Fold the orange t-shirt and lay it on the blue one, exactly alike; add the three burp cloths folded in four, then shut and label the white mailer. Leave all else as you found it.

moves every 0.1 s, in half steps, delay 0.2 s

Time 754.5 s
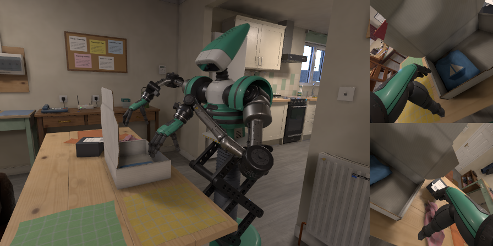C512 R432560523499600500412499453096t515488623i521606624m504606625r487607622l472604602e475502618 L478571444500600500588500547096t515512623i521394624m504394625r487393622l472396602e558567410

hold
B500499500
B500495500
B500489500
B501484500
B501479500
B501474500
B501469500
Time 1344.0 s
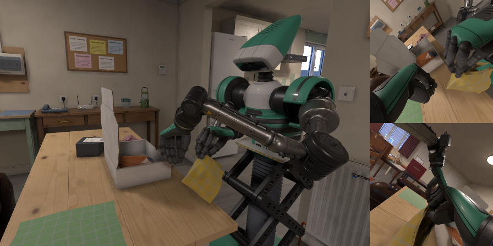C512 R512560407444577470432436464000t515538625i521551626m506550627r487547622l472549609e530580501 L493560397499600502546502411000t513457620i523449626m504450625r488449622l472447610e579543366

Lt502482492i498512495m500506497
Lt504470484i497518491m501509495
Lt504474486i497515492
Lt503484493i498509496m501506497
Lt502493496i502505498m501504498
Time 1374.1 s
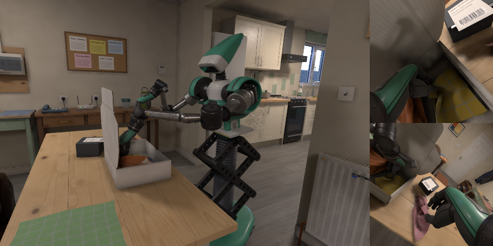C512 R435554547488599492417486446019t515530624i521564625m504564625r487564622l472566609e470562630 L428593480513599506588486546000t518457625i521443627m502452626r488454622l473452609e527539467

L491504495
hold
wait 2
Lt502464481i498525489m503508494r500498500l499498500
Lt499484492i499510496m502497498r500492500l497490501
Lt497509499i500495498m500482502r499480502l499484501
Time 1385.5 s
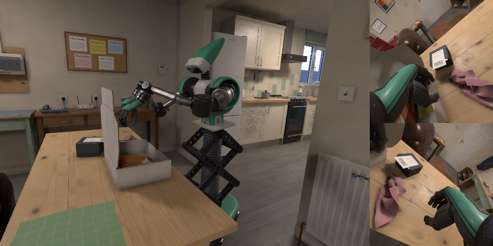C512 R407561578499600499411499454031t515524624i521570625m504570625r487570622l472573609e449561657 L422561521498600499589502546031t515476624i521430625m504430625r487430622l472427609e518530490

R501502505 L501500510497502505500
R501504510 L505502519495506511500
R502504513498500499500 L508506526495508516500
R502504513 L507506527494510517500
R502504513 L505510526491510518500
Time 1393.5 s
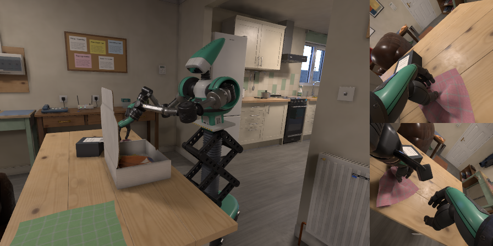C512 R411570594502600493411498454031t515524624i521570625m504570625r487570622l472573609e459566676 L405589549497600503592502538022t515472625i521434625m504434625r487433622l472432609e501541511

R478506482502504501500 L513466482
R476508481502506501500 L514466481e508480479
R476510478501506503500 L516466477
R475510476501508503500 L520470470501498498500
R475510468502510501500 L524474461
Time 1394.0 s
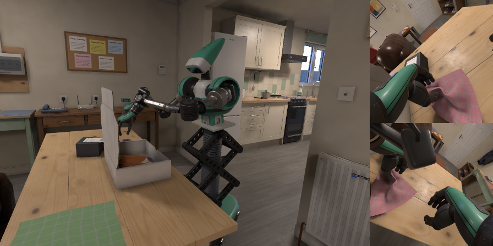C512 R406571589501600494410499457029t515525624i521569625m504569625r487569622l472572609e457566671 L408580546497600503592502538029t515475625i521431625m504431625r487430622l472429609e504538506

R475510464500510500500 L531476453502500501500
R475512459500510500500 L534478448
R478514456501512503500 L534480448503500499500
R480516455501512503500 L533482450503500499500
R484518457502512501500 L527484456
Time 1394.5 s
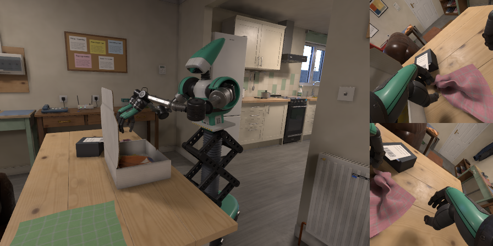C512 R398575579501600495406499466029t515525624i521569625m504569625r487569622l472572609e453566660 L416573533496600504592502539029t515475625i521431625m504431625r487430622l472429609e512535497

R485520458502510501500 L522486464502500501500e531490476
R489528461499506502500 L516488474e522488483
R492534463 L510490483
R496538472 L506492490
R499540478 L504496493
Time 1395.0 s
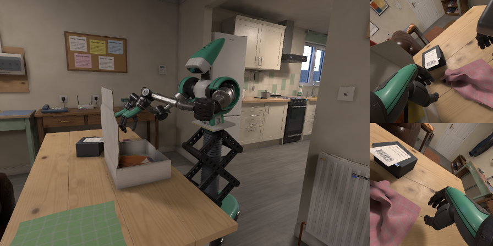C512 R393582568499600496403498474029t515525624i521569625m504569625r487569622l472572609e452566649 L421569523495600505592502539029t515475625i521431625m504431625r487430622l472429609e521534489

R500540488 L502498497
R500538496
R500536500
R499532502
R502518501
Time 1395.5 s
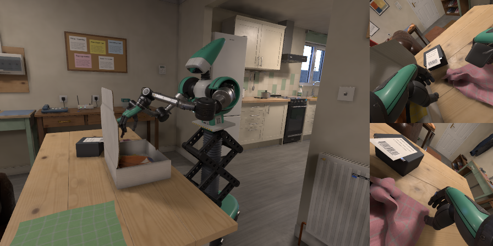C512 R393592564499600496403498474029t515525624i521569625m504569625r487569622l472572609e454569646 L422568522496600505592502539029t515475625i521431625m504431625r487430622l472429609e522533488

hold
R500498500
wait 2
R500502500
R500504500
R502506501
R502506501
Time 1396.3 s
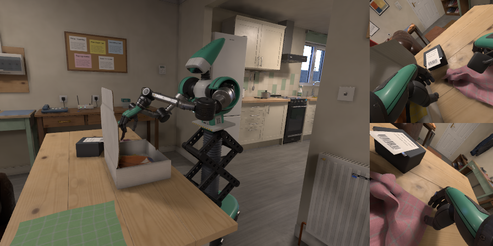C512 R393596564499600495403498474029t515525624i521569625m504569625r487569622l472572609e455570646 L422568522496600505592502539029t515475625i521431625m504431625r487430622l472429609e522533488

R500506500
R500506500
R500506500
R500508500
hold
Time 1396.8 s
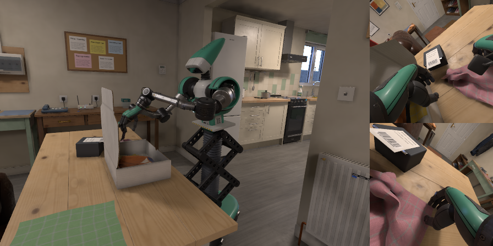C512 R393597564499600495403498474029t515525624i521569625m504569625r487569622l472572609e456570646 L422568522496600505592502539029t515475625i521431625m504431625r487430622l472429609e522533488

Rt500499500
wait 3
Rt501503501i500495500m500495500r500494500l500495500
R502506501
R503508502t501504500i500495500m500495500r500494500l500495500
R503508502t501506500i500495500m500495500r500494500l500495500
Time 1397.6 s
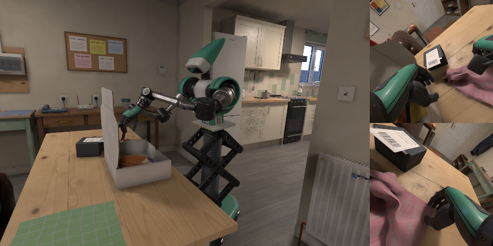C512 R393597564499600495403498474026t515525624i521567625m504567625r487566622l472569609e456570646 L422568522496600505592502539029t515475625i521431625m504431625r487430622l472429609e522533488

Ri500495500m500495500r500494500l500495500
R502508501t500505500i500495500m500495500r500494500
R502508501t500506500i500495500m500494500r500494500l500496500
R503508502t500506500i500495500m500494500r500494500l500496500
Rt500506500i500494500m500494500r500494499l500496500
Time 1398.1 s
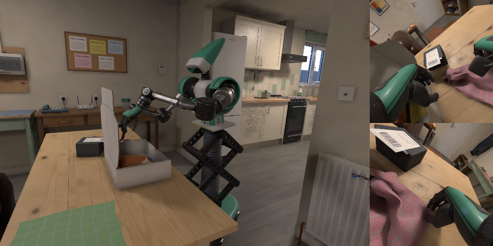C512 R394597564499600495403498474014t515530625i521559626m504559626r487557622l472562609e456570647 L422568522496600505592502539029t515475625i521431625m504431625r487430622l472429609e522533488

R502508501t501507500i500494500m500494500r500494499l500496500
R502508501t501507499i500494499m500494499r500494500l501496500
Rt500508499i500493498m500494499l501496500
Rt500508499m500494499l500496500
Rt502516495i499493498m501496498l500493500
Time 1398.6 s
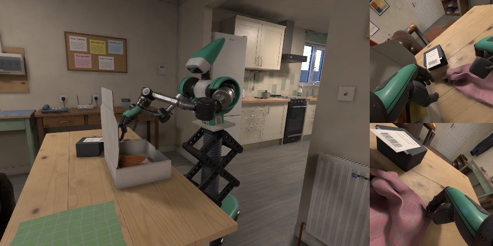C512 R394597564499600495403498474000t515537625i521552626m504552626r487549622l472557609e456571647 L422568522496600505592502539029t515475625i521431625m504431625r487430622l472429609e522533488

Rt504530486i498486494m501492495
R501508503t506541477i498480490m502488493
Rt505540478
Ri501479490
Rt505532481
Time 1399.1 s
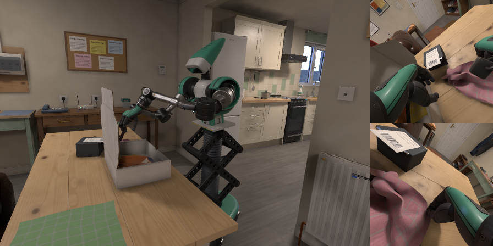C512 R394597564499600495403497474000t515541624i518550625m503551625r487547622l472549609e456571647 L422568522496600505592502539029t515475625i521431625m504431625r487430622l472429609e522533488

Rt505533481
hold
hold
R499498502501502498500
R498488503
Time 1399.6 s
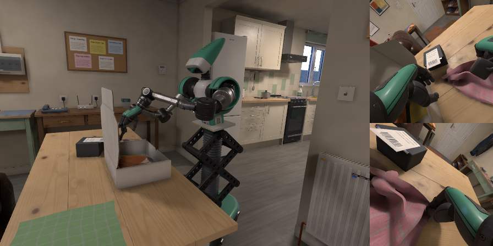C512 R394597564499600495403497474000t515546623i521551626m502548625r487547622l472549609e456571647 L422568522496600505592502539029t515475625i521431625m504431625r487430622l472429609e522533488

R497478505i497476488
R496474507502500501500t505532481
R497474510
R494476513501498498500
R491478515501496498500
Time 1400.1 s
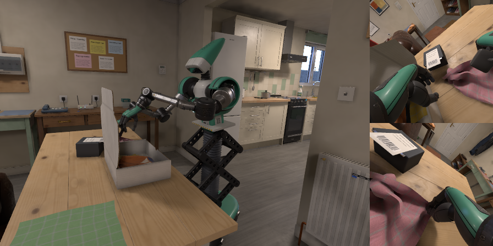C512 R394593566499600496403498475000t515547623i522552626m502548625r487547622l472549609e455570647 L422568522496600505592502539029t515475625i521431625m504431625r487430622l472429609e522533488

R489480522500496500500
R488482528498494499500
R488484532498492499500
R485486536498494499500
R485488536498494499500
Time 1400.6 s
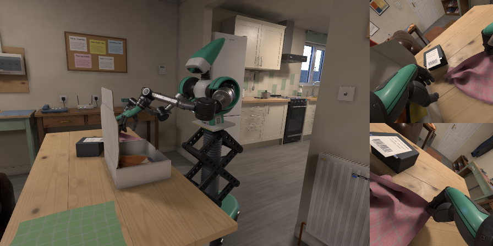C512 R391588571500600496404499471000t515547623i522552626m502548625r487547622l472549609e454568651 L422568522496600505592502539029t515475625i521431625m504431625r487430622l472429609e522533488

R486492534500494500500
R486498534500494500500
R489500530500494500500
R487500529500494500500
R488500528500494500500
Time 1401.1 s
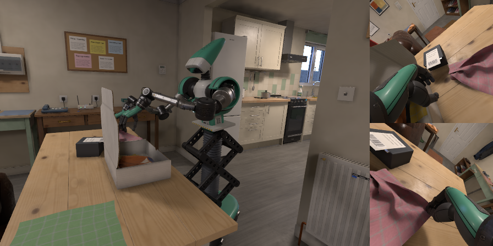C512 R387586581500600495406499466000t515547623i522552626m502548625r487547622l472549609e454567658 L422568522496600505592502539029t515475625i521431625m504431625r487430622l472429609e522533488

R489502526500496500500
R491500523500496500500
R492500521500496500500
R494500513
R497500505
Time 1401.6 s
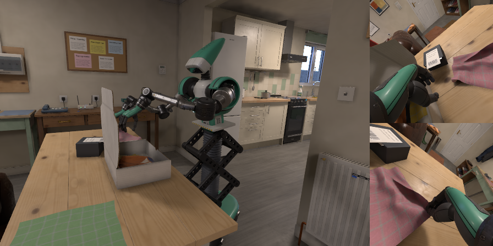C512 R384586588501600495408499461000t515547623i522552626m502548625r487547622l472549609e454566664 L422568522496600505592502539029t515475625i521431625m504431625r487430622l472429609e522533488

hold
R500500500
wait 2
R503500507500498500500 L495500509t500497500m500501500r500502500l500501500
R503500511 L490500520t500496499r500503500l500502500
R502498515 L486500527t501490498i500504500m500502500
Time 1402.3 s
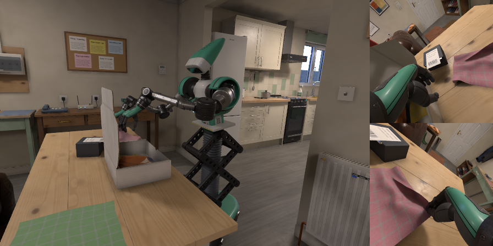C512 R384586589501600495408499461000t515547623i522552626m502548625r487547622l472549609e454566665 L422568522496600505592502539029t515475625i521431625m504431625r487430622l472429609e522533488

R502498515498498499500 L485500528t500498500i500499500m499500500
R503500518 L483502532t500493498i500503499m500502499
R503500518 L482502534t499504501i500501500m500501500
R503500518500498500500 L481502535503502499500
R503500518 L481504535i500500501
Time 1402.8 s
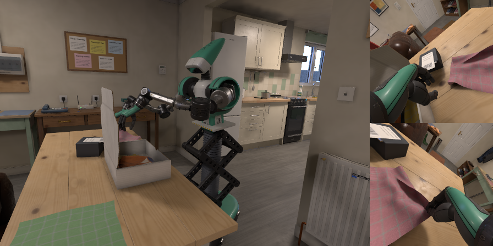C512 R385586593501600495409499459000t515547623i522552626m502548625r487547622l472549609e456566669 L418569529496600505592502539021t515469624i521432625m504433625r487433622l472431609e517534492

R502500520 L481506535
R502500520 L481508535499502502500
R501500517 L479510534
R501500517e505492519 L479512534500504500500e477498523
R501500514 L480514532e478498522
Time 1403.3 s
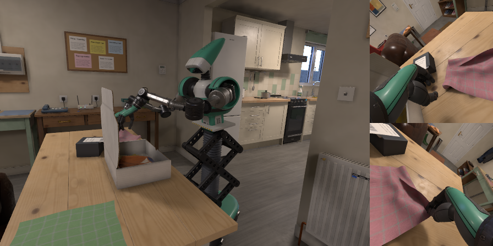C512 R385586599501600495409499458000t515547623i522552626m502548625r487547622l472549609e458565674 L413570539496600506593502537023t515472624i521434626m504434625r487433622l472431609e510535498

R501500514 L481514531500504500500e480502521
R502502513 L483518527
R500500512 L483514525499502502500
R500500512 L487514522
R499500509 L489512519500502500500
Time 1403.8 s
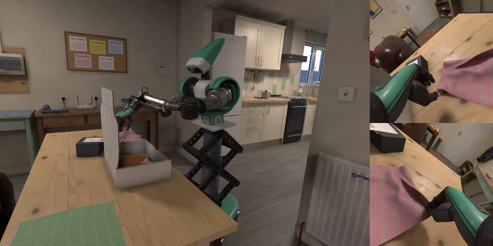C512 R385587602501600495409499458000t515547623i522552626m502548625r487547622l472549609e459564678 L407575548497600506594501534023t515472624i521434626m504434625r487433622l472431609e504535505

R500500504 L494508510
hold
L500500500
hold
hold
hold
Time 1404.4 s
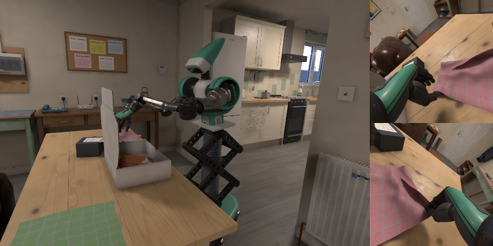C512 R385587604501600495409499458000t515547623i522552626m502548625r487547622l472549609e459564679 L405577551497600506594501533023t515472624i521434626m504434625r487433622l472431609e502536508

R501500498 L502498497 B500499500
R504498493 L504498493 B500497500
R506498490 L506500490 B500494500
R507500488 L507500488 B500492500
R508500486 L508500486 B500491500
R511500481 L511498481 B500489500
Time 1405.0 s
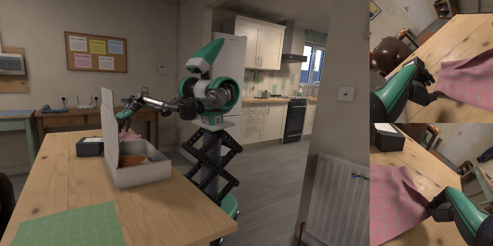C512 R385587604501600495409499458000t515547623i522552626m502548625r487547622l472549609e458564679 L406577550496600506594501533023t515472624i521434626m504434625r487433622l472431609e502537508

R515498476 L513498478 B500487500
R515498476 L513500475 B500486500
R515500476 L513500475 B500486500
R514500473 L516500474 B500485500
R515500472 L517500473e520494479 B500484500
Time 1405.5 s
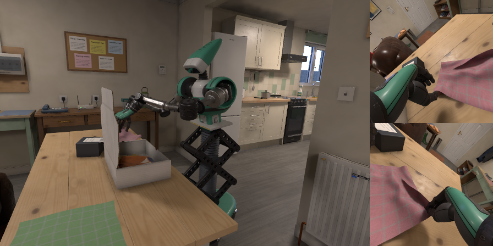C512 R385587604501600495409499458000t515547623i522552626m502548625r487547622l472549609e455566682 L405577551496600506594502533023t515472624i521434626m504434625r487433622l472431609e503537509

R517500473 L517500473 B500484500
R516498474 L514498473 B500485500
R515498476 L515498476 B500486500
R513500475 L513500475 B500487500
R512500477 L512500477 B500488500
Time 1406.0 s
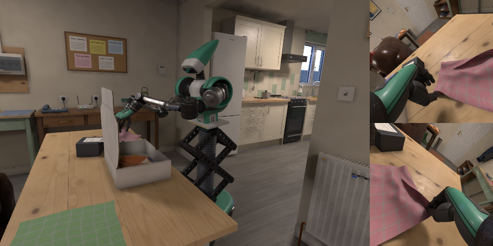C512 R385587604501600495409499458000t515547623i522552626m502548625r487547622l472549609e450567684 L405577551496600506594502533023t515472624i521434626m504434625r487433622l472431609e504537511

R510498483 L510500483 B500489500
R509498485 L509500485 B500491500
R507500488 L507498488 B500493500
R505500491 L505498491 B500496500
B500498500
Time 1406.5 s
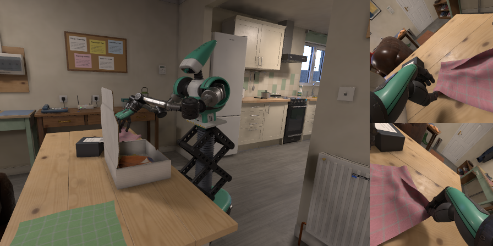C512 R385587604501600495409499458000t515547623i522552626m502548625r487547622l472549609e447568686 L405577551496600506594501533023t515472624i521434626m504434625r487433622l472431609e505537514

hold
L501498498
hold
hold
hold
L488500504500504500500
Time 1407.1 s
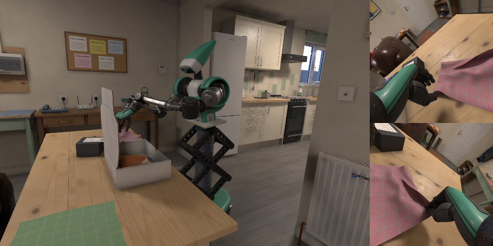C512 R385587604501600495409499458000t515547623i522552626m502548625r487547622l472549609e446569686 L405577551496600506594501533023t515472624i521434626m504434625r487433622l472431609e505537514

L475500506500508500500
L469500509500512500500
L465502512499514502500
L463504510497514501500
L462506509498514499500
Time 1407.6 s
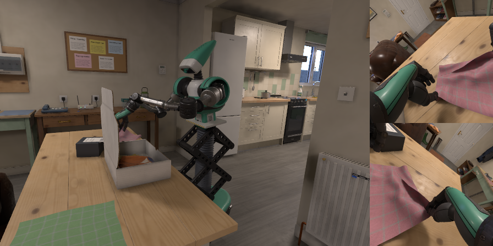C512 R385587604501600495409499458000t515547623i522552626m502548625r487547622l472549609e446569686 L400577552497600506596501527023t515472624i521434626m504434625r487433622l472431609e502537517

L459506510499516502500
L459506510499516502500
L460510508499516502500
L458512507499516502500
L456518506497516501500
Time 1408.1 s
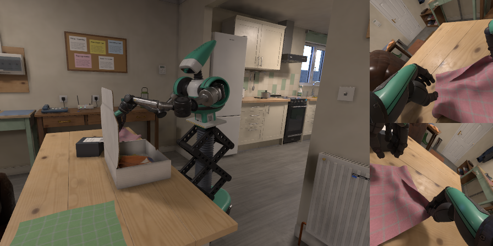C512 R385587604501600495409499458000t515547623i522552626m502548625r487547622l472549609e446569686 L389579555498600505599501512023t515472624i521434626m504434625r487433622l472431609e495536524

L458524507497516501500
L468530506497514501500
L481532505499510502500
L492532502499506502500
L498532499
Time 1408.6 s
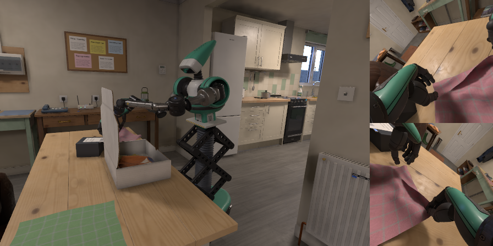C512 R385587604501600495409499458000t515547623i522552626m502548625r487547622l472549609e446569686 L379586557499600504600501498023t515472624i521434626m504434625r487433622l472431609e487537535

L500532500
L500528500
L500516500
hold
hold
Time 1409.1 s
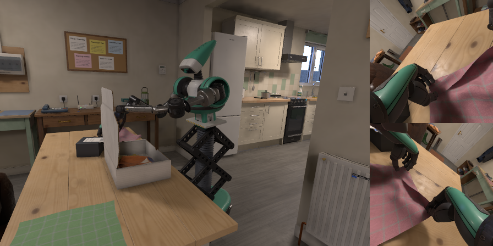C512 R385587604501600495409499458000t515547623i522552626m502548625r487547622l472549609e446569686 L378594557498600503600502496023t515472624i521434626m504434625r487433622l472431609e486540538

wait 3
L497496501
L496494500
L493494500
L493498500
L496502500
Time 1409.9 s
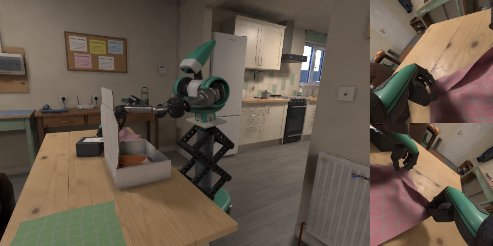C512 R385587604501600495409499458000t515547623i522552626m502548625r487547622l472549609e446569686 L377594557498600503600502496023t515472624i521434626m504434625r487433622l472431609e486540539

L498506499
L500508500
L499510502
hold
L502502501
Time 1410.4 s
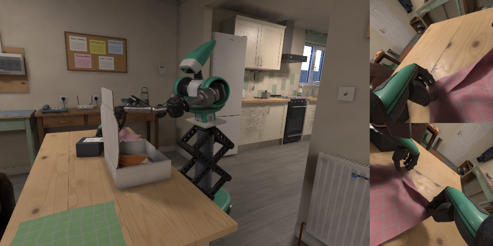C512 R385587604501600495409499458000t515547623i522552626m502548625r487547622l472549609e446569686 L376595557498600503600502496023t515472624i521434626m504434625r487433622l472431609e485540541

hold
hold
hold
hold
L500502500
L500504500
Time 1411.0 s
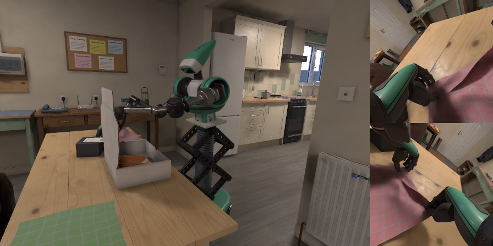C512 R385587604501600495409499458000t515547623i522552626m502548625r487547622l472549609e446569686 L376596557498600503600502496023t515472624i521434626m504434625r487433622l472431609e485540541

L500504500
L500504500
L500504500
L500504500
L500504500
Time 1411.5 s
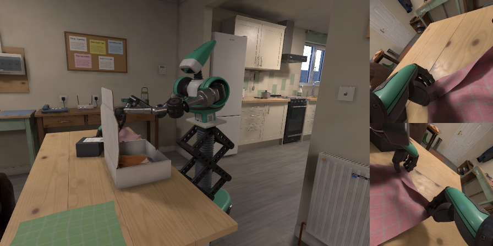C512 R385587604501600495409499458000t515547623i522552626m502548625r487547622l472549609e446569686 L376597557498600503600502496023t515472624i521434626m504434625r487433622l472431609e485541541

L500506500t501500500
hold
Lt501500500
hold
Lm500499501
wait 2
Lt501497500i500504500m500503500r500504500l500503500
Lt501495500i500506500m500505500r500506500l500505500
Li500506500
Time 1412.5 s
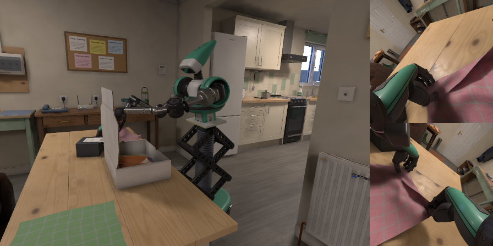C512 R385587604501600495409499458000t515547623i522552626m502548625r487547622l472549609e446569686 L376597557498600503600502496024t515473624i521434626m504434625r487433622l472431609e484541542

Lt500495500i500506500m500505500r500506500l500505500
Lt500495500i500507500m500505500r500506500l500505500
Lt500495500i500507499m500505500r500506500l500505500
Lt500499500i500509499m500505500r500506500l501505500
Li500505498m500505500r500506500l501505500
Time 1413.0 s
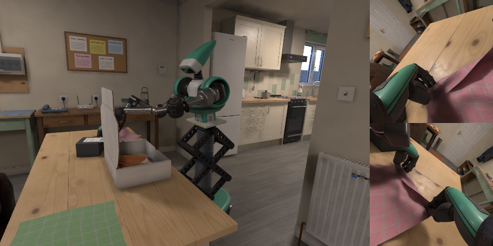C512 R385587604501600495409499458000t515547623i522552626m502548625r487547622l472549609e446569686 L376597557498600503600502496014t515469625i521440626m504441625r487442622l472437609e484541542

Lm500505500r500506500l500505500
Li500502499m500505500r500506499l500505500
Lm500505500l500505500
Li500499500m500505500l500505500
L501504498t501488497i499504498m500502499l500504500
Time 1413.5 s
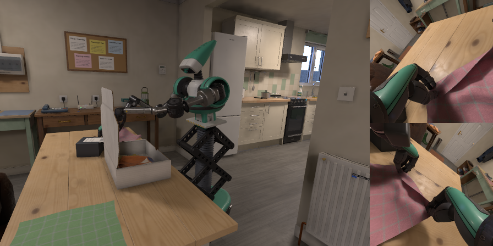C512 R385587604501600495409499458000t515547623i522552626m502548625r487547622l472549609e446569686 L376597557498600503600502496008t514469625i521446625m504448625r487451622l472445609e484541542

L501506498t503473491i499512495m501505497l500503500
Lt505463483i499518492m501507495
Lt505466482i499517492m501508495
Li500518492
Lt505467482
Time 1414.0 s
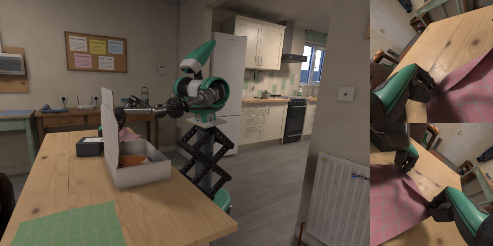C512 R385587604501600495409499458000t515547623i522552626m502548625r487547622l472549609e446569686 L376597557498600503600502496000t515462623i520448624m504451625r487453621l472451609e484541542

L502506501m500510495
Li501519491
L502506501t504467482
hold
hold
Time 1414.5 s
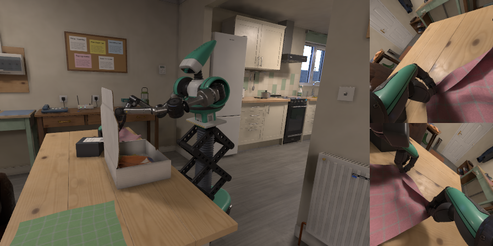C512 R385587604501600495409499458000t515547623i522552626m502548625r487547622l472549609e446569686 L376597557498600503600502496000t517461623i520448625m507451625r487453621l472451609e485541542

hold
L502504501
hold
L500506500
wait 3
R498494499 L503496499
R497488498 L505486499
R497482498 L507474497
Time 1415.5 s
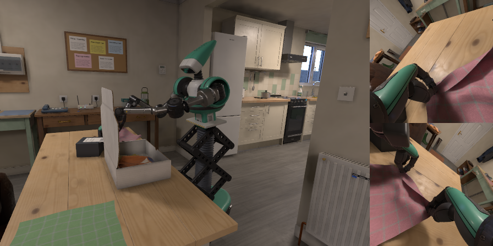C512 R385587604501600495409499458000t515547623i522552626m502548625r487547622l472549609e446569686 L376597557498600503600502496000t517461623i520448625m508451625r487453621l472451609e484541542

R499480497 L508468498
R501478498 L508466498501500498500
R500476500500502500500 L510464499
R499476502500504500500 L511464497501498498500
R500474500500508500500 L514464497500494500500
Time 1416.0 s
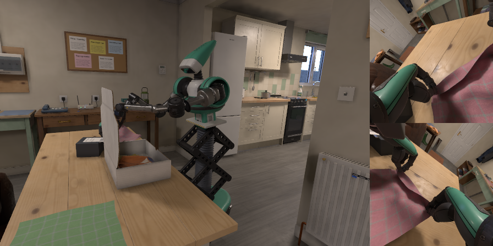C512 R385582603501600495409499459000t515547623i522552626m502548625r487547622l472549609e445567685 L378590557499600504600501496000t517461623i520448625m508451625r487453621l472451609e486539538

R500474500500510500500 L515462498502492501500
R499474502500508500500 L516462496503492499500
R498474503500508500500 L516464496501492498500
R499476502500510500500 L515466498500492500500
R499478502500508500500 L515470498500492500500
